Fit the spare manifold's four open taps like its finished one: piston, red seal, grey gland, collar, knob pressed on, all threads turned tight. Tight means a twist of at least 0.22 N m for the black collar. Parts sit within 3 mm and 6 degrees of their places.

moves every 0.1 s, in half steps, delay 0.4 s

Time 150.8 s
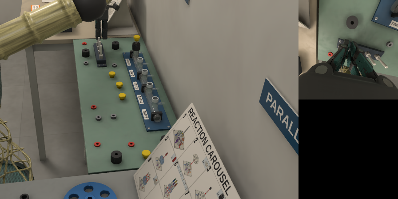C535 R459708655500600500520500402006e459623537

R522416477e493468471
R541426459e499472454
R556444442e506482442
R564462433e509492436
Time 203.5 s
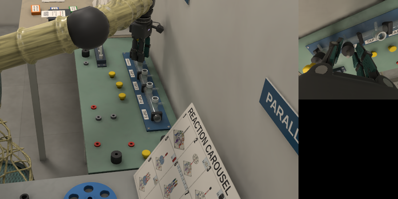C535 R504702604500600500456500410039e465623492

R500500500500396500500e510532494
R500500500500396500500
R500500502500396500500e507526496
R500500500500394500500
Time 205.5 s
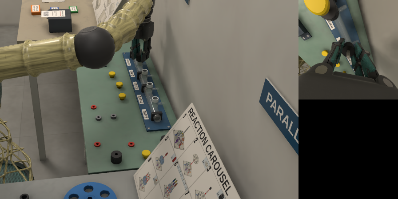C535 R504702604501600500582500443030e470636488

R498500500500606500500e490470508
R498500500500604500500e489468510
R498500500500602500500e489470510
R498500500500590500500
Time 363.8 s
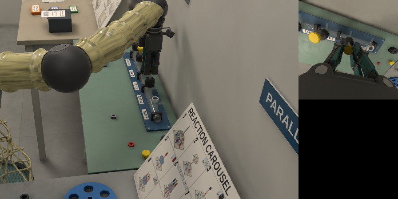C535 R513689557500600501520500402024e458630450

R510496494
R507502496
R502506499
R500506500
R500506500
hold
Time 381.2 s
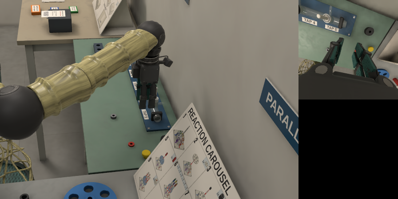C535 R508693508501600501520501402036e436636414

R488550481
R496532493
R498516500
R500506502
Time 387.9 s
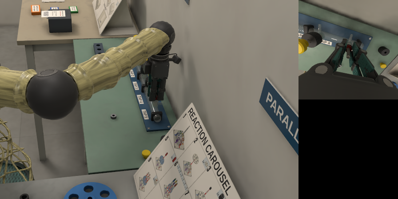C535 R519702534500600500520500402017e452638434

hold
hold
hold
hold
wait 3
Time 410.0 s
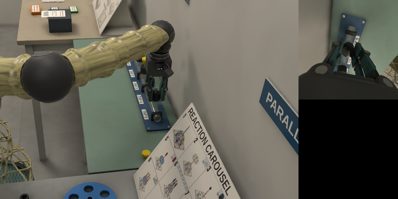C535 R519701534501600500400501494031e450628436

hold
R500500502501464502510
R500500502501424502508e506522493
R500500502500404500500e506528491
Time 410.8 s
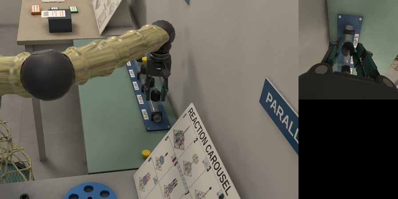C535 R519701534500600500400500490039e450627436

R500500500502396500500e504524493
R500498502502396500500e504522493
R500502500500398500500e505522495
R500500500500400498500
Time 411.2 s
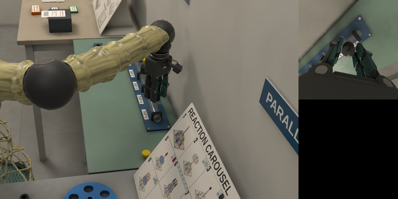C535 R519701534500600500429500429039e451632435

R500500502500400498500e503518497
R498498501500400500500e505522497
R500502500500400500500
R502500500500400498500e503516497
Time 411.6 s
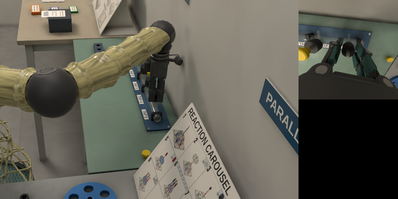C535 R519701534500600500500500400039e452636434

R498500501500400500500
R500500502500400500500e504518499
R500498500500400500500
R500500500500400500500e501514496
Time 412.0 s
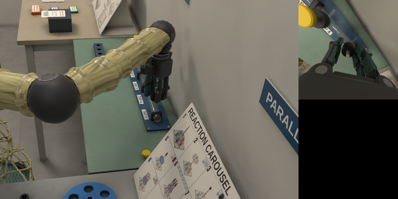C535 R519701534500600501576500435039e452640433

R500498500500404498500e503518497
R500500500500412500487
R500500500500464500500
R500500502500536500500e498496500
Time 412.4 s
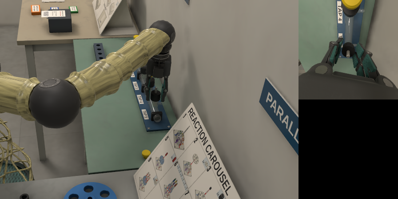C535 R519702534500600500600500496039e453643433

R500500502500582500500e498496500
R500500502500596500500
R500500502500600500500e498486501
R500500502500600500500
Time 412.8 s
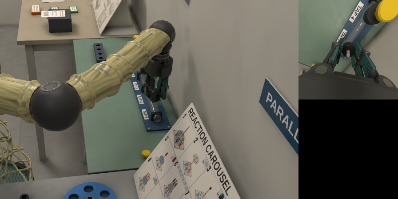C535 R519701534500600500590500544031e454645432

R500500502500600500500e498488501
R500500502498600501500
R500500502500600502500e497484503
R500500502500600500500e498488501
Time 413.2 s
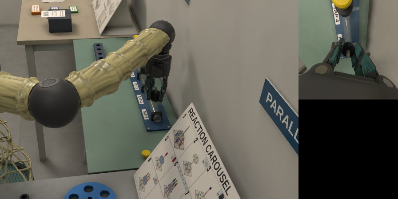C535 R519701534500600501596500473030e453643432

R500500502500600500500
R500500502500600502500e497484503
R500500502500600502500
R500500502500600500500e497486503
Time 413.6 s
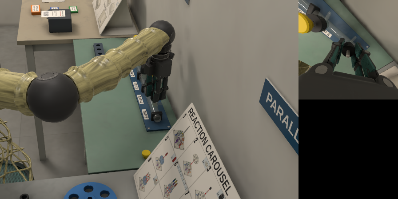C535 R519701534500600500551500414030e452639433

R500500502500600500500
R500500502500602502500e497482505
R500500502500604502500e497482505
R500500502500604500500e497482505
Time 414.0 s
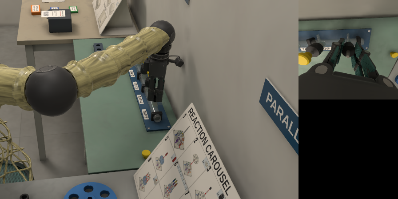C535 R519702534500600500478500402030e451635434

R500500500498604501500
R500500500500604502500e496476509
R498500501500596502500e496482507
R498500501500562502510
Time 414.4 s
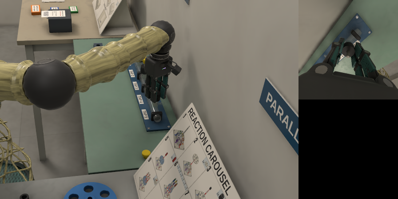C535 R519702534500600501416501446030e451632435

R498500501500492502508e502502500
R498500501500432500500e505518495
R498500501500404500500e506524493
R500500502500396502500e507526496
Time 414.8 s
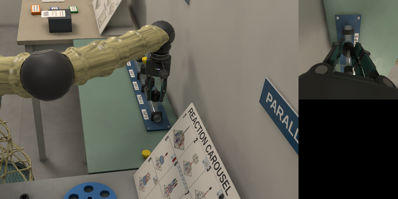C535 R519702534501600501401500515030e449627436

R500500500500394500500e506526493
R500500500500394500500e504526491
R500500500500394500500
R502498500500396500500e505518497
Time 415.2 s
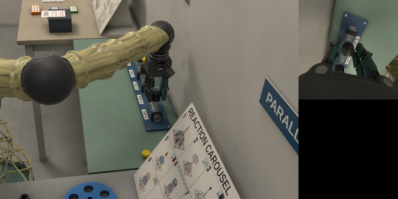C535 R518702534500600500406500466038e450629436

R500498500500398500500
R498500500500398500500e503520495
R500500502500400500500e504526493
R500500502500400500500
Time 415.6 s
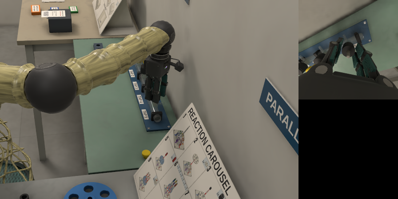C535 R519702534500600500459500409038e451634434

R500500500500400500500e503516497
R500498502502400499500
R500500502502400500500e503518497
R500500500500400500500
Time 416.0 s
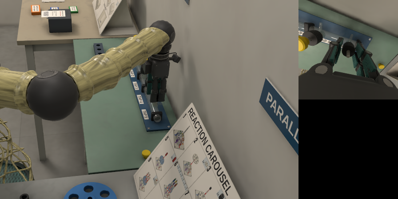C535 R519702534500600500534500406038e452638433

R500500500500400498500e504518499
R500498500500400498500
R500500500500400500500e502514499
R500500502500406500500e502514499
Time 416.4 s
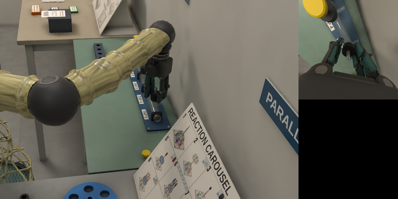C535 R519702534500600501589501455038e453642433

R498500501500416500500e502514499
R498498500500448500500
hold
hold
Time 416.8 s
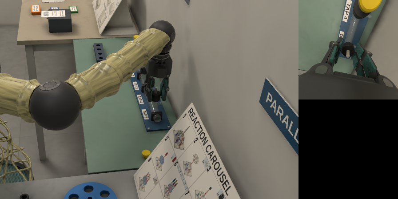C535 R519702534500600500596500529038e453645432

hold
R500500500500538500487e500498500
R500500502500576500500
R500500502500592500500e498488501
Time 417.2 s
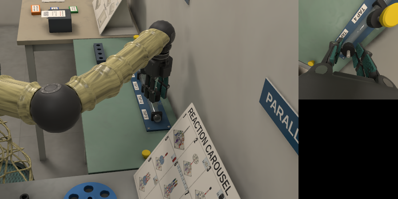C535 R518702534500600500582500557038e454646432

R500500502498596500500
R500500502498600500500e498486501
R500500502500600500500
R500500502500600500500e498488501
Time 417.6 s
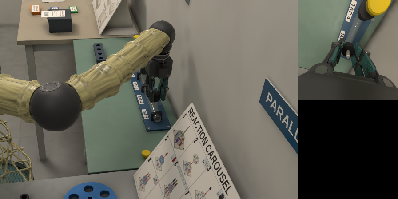C535 R519702534500600501595500532031e453645432

R500500502500600500500
R500500502500600502500e497484503
R500500502500600502500e499488504
R500500502500600500500e497484503
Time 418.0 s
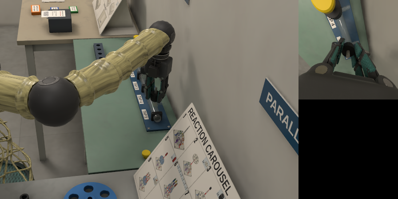C535 R519702534500600501591500459031e453642433

R500500502500600502500e497484503
R500500502500600502500e499484506
R500500502500600502500e497482505
R500500502498602501500e497480505
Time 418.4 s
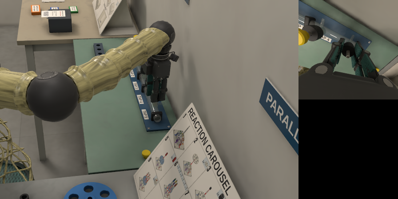C535 R519702534500600501538500407031e452639433

R500500502498602501500
R500500502500604502500e496478507
R498500501500604502500e498484508
R498500501500604502500e496480507
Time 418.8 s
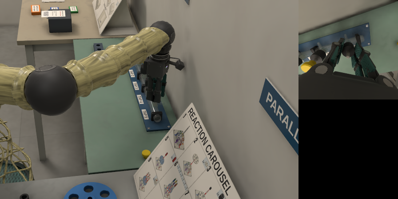C535 R519702534500600501464501407031e451635434

R498500501500600502500e496476509
R500500502500594502510e498480510
R500500502500544502508
R500498500500470502500
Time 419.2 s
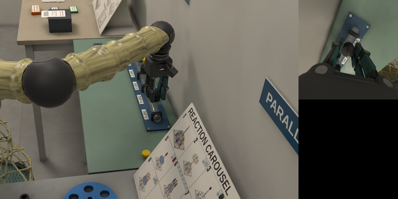C535 R519702534501600501405501469031e450630435

R500498500500420500500e505520495
R500500500500402500500e506530491
R498502500500396500500
R500500500500394500500e504522493
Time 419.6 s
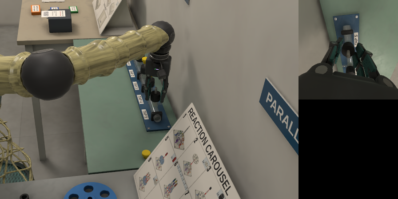C535 R519702534500600500401500514039e450626437

R500498502500396500500
R500500500500398500500e506526493
R500498500500400500500
R498500500500400500500e503520495
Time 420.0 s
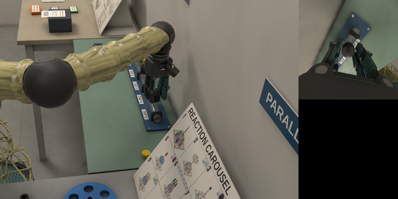C535 R519702534500600500418500443039e450631435

R500500502502400500500
R500500502500400500500e505520497
R500500500500400500500
R500502500500400500500e503518497
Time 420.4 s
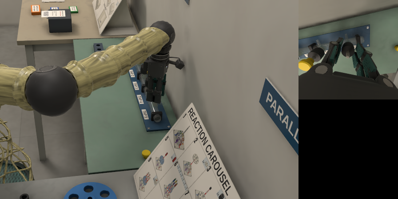C535 R519702534500600500481500402039e452635434

R500498502500400498500
R500500502500400498500e503518497
R500498500500400500500
R500500500500400500500e503518497
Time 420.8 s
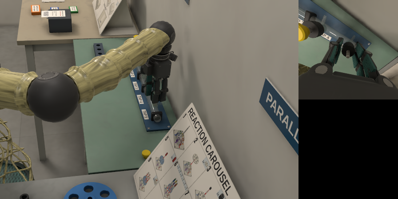C535 R519702534500600500554500416039e452639433

R500500502500400500500
R500500500500402500500e503520497
R500498500500406500500
R500500500500432500487
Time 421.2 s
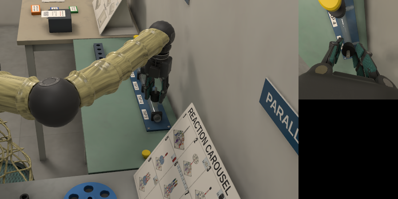C535 R519702534500600500597500477039e453643433

R500500502500500500500e500500500
R498500501500564500500e499500498
R500500500500592500500
R500500500500600500500e498486501
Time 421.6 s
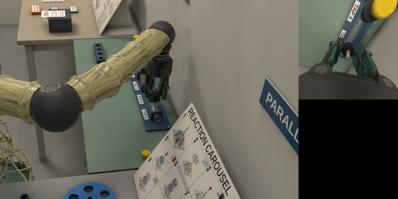C535 R519702534500600500589500546039e454646432

R500500502500600500500
R500500502500600500500e498486501
R500500502500600502500
R500500502500600502500e497484503
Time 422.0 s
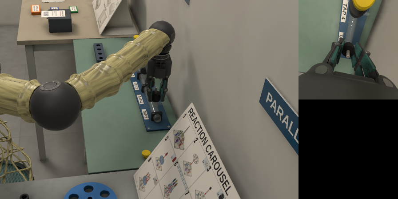C535 R519702534500600500599500511031e453645432

R498500501500600502500e498490501
R498500501500600502500
R498500501500600502500e499482506
R498500501500600502500e499484506
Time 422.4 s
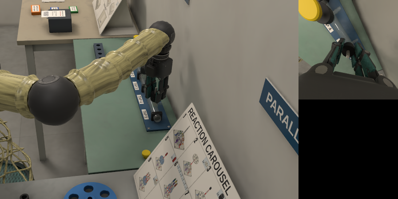C535 R519702534500600501574500432030e453641433

R498500501500600502500e499486506
R498500501500600502500
R498500501500602502500e498480508
R498500501500602502500e499484506
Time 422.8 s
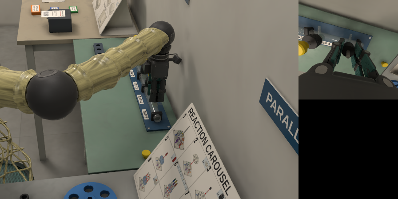C535 R519702534501600501506500400030e452638433

R498500501500604502500e498484508
R498500501500604502500
R498500501500604502500e496478507
R500500502500600502500
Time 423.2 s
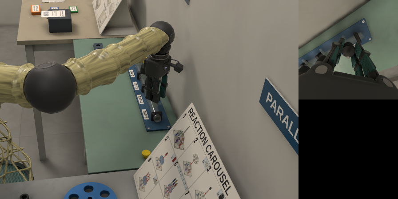C535 R519702534501600500435501424030e451634434

R500500502500590502500e498482508
R500500502500558502500
R500500502501524502500
hold
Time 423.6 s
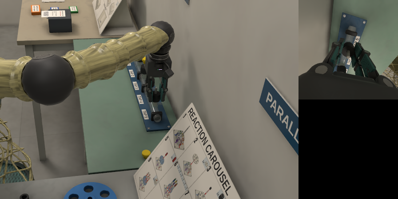C535 R519702534501600500400501492030e450629435

hold
R500500502501468502510
R500500502501432502508e503518495
R500500502500412500500e506528491
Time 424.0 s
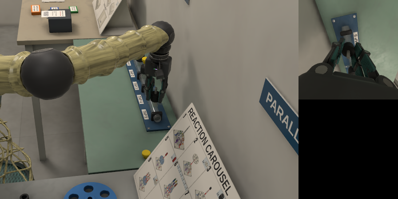C535 R519702534501600500404501528030e449626437

R498500500500402500500
R498500500500396500500e504526491
R500500500500394500500
R500502500500396500500e505524495
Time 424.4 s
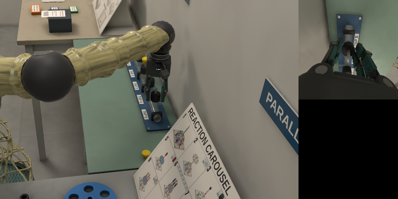C535 R519702534500600500400500495039e450627436

R502498500502400500500
R500498500500400500500e503520495
R500498502500400500500
R500502502500400500500e505520497
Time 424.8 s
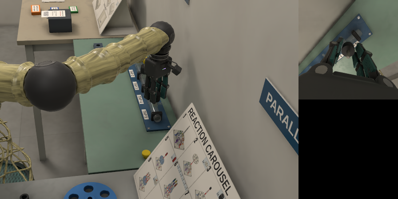C535 R518702534500600500426500433039e451633435

R500500502500400500500
R498500500500400500500e503520495
R500498500500400498500
R500500500500402500500e503518497
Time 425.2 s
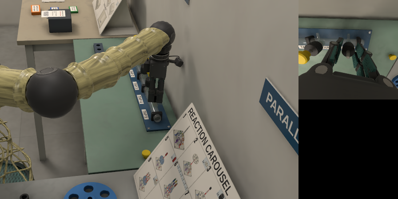C535 R519702534500600500503500400039e452637434

R500500502500410500500
R500500502500432500484e502512499
R500498500500496500500
R500500500500560500500e498494500
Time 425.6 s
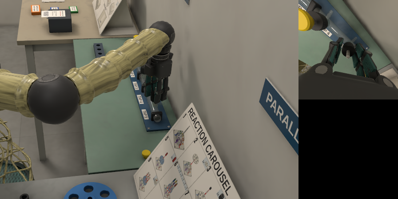C535 R519702534500600500571500430039e452640433

R498500501500592500500
R498500501500600500500e496484501
R498500501500600500500e498488501
R500500502500600502500
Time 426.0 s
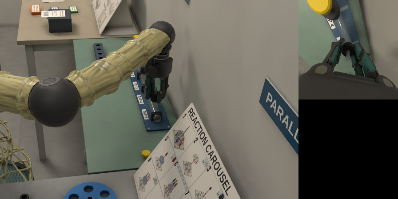C535 R519702534500600500586500449031e453642433

R500500502500600502500e497484503
R498500501500596502500
R498500501500582502500e497486503
R498500501500564502500
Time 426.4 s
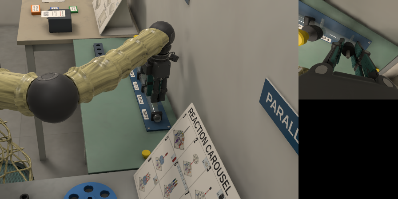C535 R519702534500600501529500404031e452640433

R500500502500554502500e499492504
R500500502500552502500
R500500502500550502500e500494502
R498500501500550502500
